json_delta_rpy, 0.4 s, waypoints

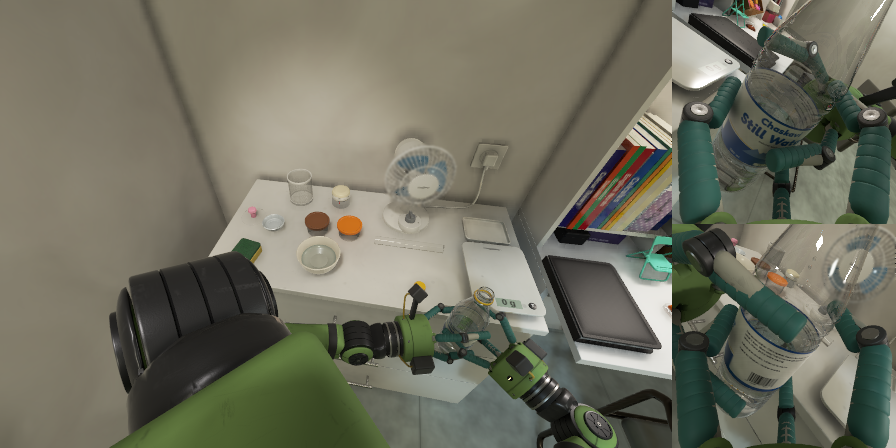R 465 153 114, 1 100 0, 50 0 86, 86. L 457 123 114, 87 -50 0, -25 -43 87, 84. Camera 97 67 663, 40 58 -71, 82 -57 0

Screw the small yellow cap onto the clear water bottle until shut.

{"right": {"position": {"x": -0.4, "y": 0.8, "z": -0.1}, "rotation": {"roll": 0.0, "pitch": -0.1, "yaw": 0.0}, "grip": 0.80}, "left": {"position": {"x": 0.3, "y": -1.5, "z": 1.0}, "rotation": {"roll": 0.0, "pitch": -0.1, "yaw": 0.0}, "grip": 1.00}}
